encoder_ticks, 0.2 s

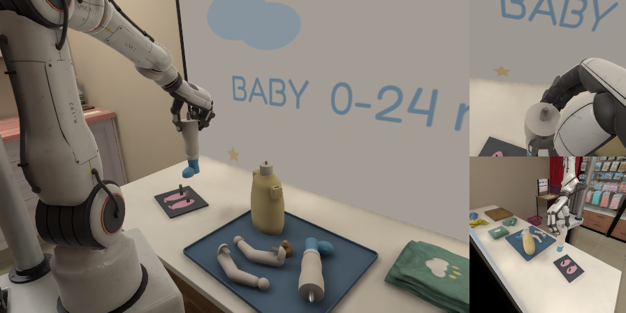R joints -47 -6 119 -40 36 73, 466 402 328, 1 40 -92, 100 -8 -2, 48, tips 22 27 177, 34 97 178, 9 96 178, -14 60 79, -31 60 72. Torso joints 567. Base. Camera 40 -557 618, 49 79 -37, 84 -55 -6
1510,1984,3407,1591,2454,2875,48,22,27,177,34,97,178,9,96,178,-14,60,79,-31,60,72,567,0,0,2048

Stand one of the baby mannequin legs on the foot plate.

1449,2031,3360,1471,2538,3033,33,24,60,169,32,80,174,8,79,172,-14,61,79,-31,60,72,567,0,0,2048
